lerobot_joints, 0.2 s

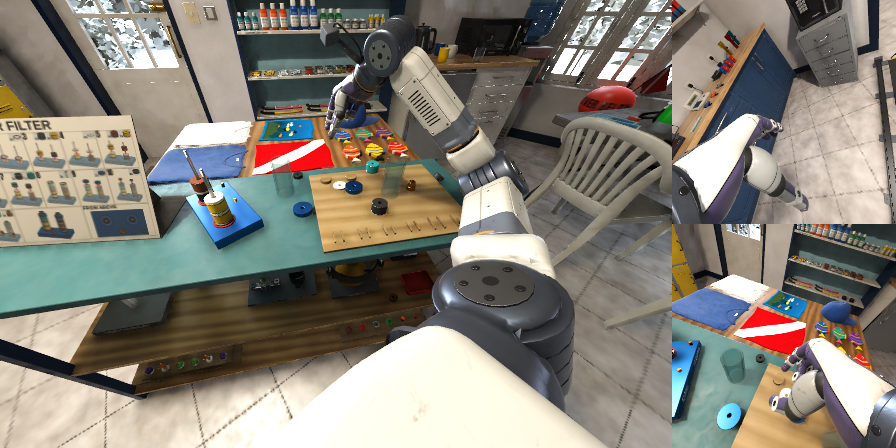R joints 60 72 -22 103 70 -91 59, 544 -439 224, 21 34 -91, 84 -54 -1, 25, tips 15 19 124, 15 75 126, 6 43 74, -10 40 66, -21 39 60. L joints 83 135 -59 105 67 -98 61, 100 731 204, 0 0 -100, 12 -99 0, 96, tips 15 12 123, 21 -106 124, 4 -106 125, -13 -107 122, -28 -104 102. Torso joints 531. Base. Head -43 44. Camera 110 -56 446, 53 -49 -69, -68 -73 0
{"right_j1.pos": 60.5, "right_j2.pos": 72.0, "right_j3.pos": -22.5, "right_j4.pos": 102.7, "right_j5.pos": 69.7, "right_j6.pos": -91.3, "right_j7.pos": 58.9, "right_grip.pos": 26, "right_thumb_x.pos": 14.5, "right_thumb_y.pos": 18.8, "right_thumb_z.pos": 124.2, "right_index_x.pos": 15.0, "right_index_y.pos": 74.9, "right_index_z.pos": 125.6, "right_middle_x.pos": 6.2, "right_middle_y.pos": 43.2, "right_middle_z.pos": 74.2, "right_ring_x.pos": -9.8, "right_ring_y.pos": 40.4, "right_ring_z.pos": 65.7, "right_little_x.pos": -21.4, "right_little_y.pos": 39.0, "right_little_z.pos": 59.5, "left_j1.pos": 83.4, "left_j2.pos": 134.5, "left_j3.pos": -59.3, "left_j4.pos": 104.6, "left_j5.pos": 66.7, "left_j6.pos": -98.3, "left_j7.pos": 60.7, "left_grip.pos": 100, "left_thumb_x.pos": 15.0, "left_thumb_y.pos": 12.0, "left_thumb_z.pos": 123.1, "left_index_x.pos": 21.1, "left_index_y.pos": -105.7, "left_index_z.pos": 124.2, "left_middle_x.pos": 4.0, "left_middle_y.pos": -106.2, "left_middle_z.pos": 125.3, "left_ring_x.pos": -12.5, "left_ring_y.pos": -106.9, "left_ring_z.pos": 121.5, "left_little_x.pos": -28.1, "left_little_y.pos": -104.4, "left_little_z.pos": 102.2, "t1.pos": 530.8, "forward.pos": 0.0, "left.pos": 0.0, "turn_left.pos": 0.0, "pan.pos": -43.0, "tilt.pos": 44.0}

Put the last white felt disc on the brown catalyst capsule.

{"right_j1.pos": 50.5, "right_j2.pos": 76.2, "right_j3.pos": -22.9, "right_j4.pos": 105.1, "right_j5.pos": 66.8, "right_j6.pos": -83.3, "right_j7.pos": 62.9, "right_grip.pos": 36, "right_thumb_x.pos": 14.4, "right_thumb_y.pos": 12.4, "right_thumb_z.pos": 123.9, "right_index_x.pos": 14.8, "right_index_y.pos": 80.5, "right_index_z.pos": 125.4, "right_middle_x.pos": 6.0, "right_middle_y.pos": 43.5, "right_middle_z.pos": 74.2, "right_ring_x.pos": -10.0, "right_ring_y.pos": 40.6, "right_ring_z.pos": 65.9, "right_little_x.pos": -20.9, "right_little_y.pos": 38.9, "right_little_z.pos": 59.3, "left_j1.pos": 83.4, "left_j2.pos": 134.5, "left_j3.pos": -59.3, "left_j4.pos": 104.5, "left_j5.pos": 66.7, "left_j6.pos": -98.2, "left_j7.pos": 60.7, "left_grip.pos": 100, "left_thumb_x.pos": 15.0, "left_thumb_y.pos": 12.0, "left_thumb_z.pos": 123.1, "left_index_x.pos": 21.1, "left_index_y.pos": -105.6, "left_index_z.pos": 124.2, "left_middle_x.pos": 4.0, "left_middle_y.pos": -106.2, "left_middle_z.pos": 125.3, "left_ring_x.pos": -12.6, "left_ring_y.pos": -106.9, "left_ring_z.pos": 121.5, "left_little_x.pos": -28.2, "left_little_y.pos": -104.4, "left_little_z.pos": 102.2, "t1.pos": 530.8, "forward.pos": 0.0, "left.pos": 0.0, "turn_left.pos": 0.0, "pan.pos": -42.9, "tilt.pos": 44.0}
